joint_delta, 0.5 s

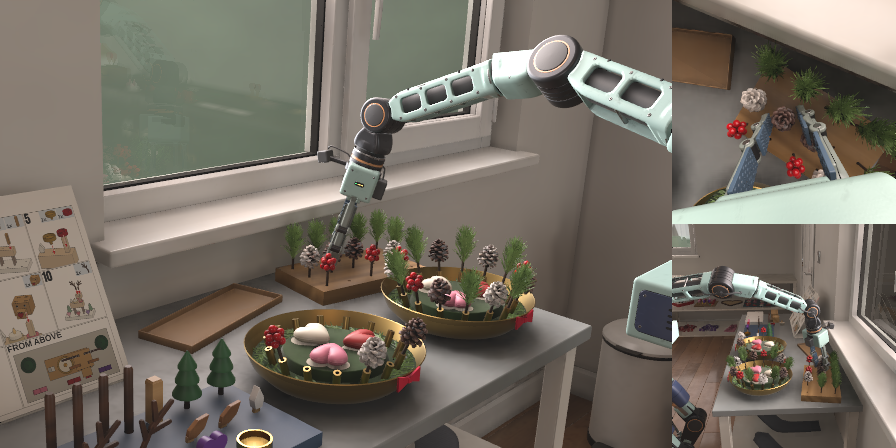R joints 19 74 38 50 -31 52 -32, 760 -6 74, 22 17 -96, 62 -79 0, 44. Torso joints 352. Base. Camera -306 1209 596, 63 -72 -28, -74 -67 6

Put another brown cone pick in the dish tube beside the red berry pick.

R500501499502499496501500 B500500500
